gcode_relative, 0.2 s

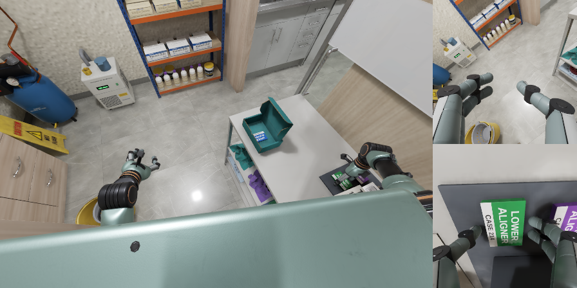R 269 -674 27, -19 -6 -98, 29 -96 0, 72, tips 0 -45 145, 12 44 146, -12 44 147. L 418 237 231, 79 0 -61, -31 -86 -40, 36, tips 0 27 145, 12 -26 146, -12 -26 146. Base. Head -7 60. Camera 116 -9 805, 49 -6 -87, -12 -99 0

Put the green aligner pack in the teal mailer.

T1 G91 G1 X0.0 Y0.0 Z0.0 A0.0 B0.0 C0.0 S48.2
T1 M100 (thumb) 0.0 6.0 0.0
T1 M100 (index) 0.0 -5.5 -0.9
T1 M100 (middle) 0.0 -5.9 0.0
T2 G91 G1 X0.0 Y0.0 Z0.0 A0.0 B0.0 C0.0 S35.3
